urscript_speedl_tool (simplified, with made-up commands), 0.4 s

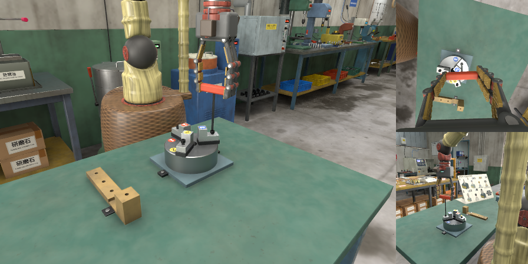R 45 166 653, 1 100 -1, 82 -1 -57, 79. Camera 388, 1 41 91, 100 -2 0

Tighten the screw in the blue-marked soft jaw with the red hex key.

speedl(in_tool([0.001, -0.001, 0.001, 0.00, 0.02, -2.21]), a=5)
rq_move(120)
